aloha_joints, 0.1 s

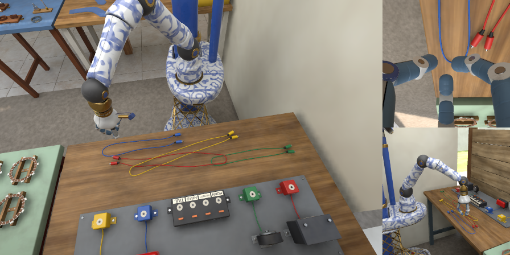R joints 53 31 20 93 -22 54 2, 444 -350 126, 1 -17 -99, 90 -44 8, 19, tips 0 -20 145, 14 8 144, -14 8 144. Torso joints 480. Base. Camera 836 -33 764, -52 2 -85, 7 100 -2
[0.931, 0.537, 0.349, 1.618, -0.388, 0.938, 0.041, 0.13, 0.000, -0.020, 0.145, 0.014, 0.008, 0.144, -0.014, 0.008, 0.144, 0.480, 0.000, 0.000, 0.000]

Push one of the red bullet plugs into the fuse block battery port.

[0.789, 0.628, 0.309, 1.547, -0.570, 0.948, 0.021, 0.19, 0.000, -0.022, 0.146, 0.019, 0.011, 0.146, -0.019, 0.011, 0.146, 0.480, 0.000, 0.000, 0.000]
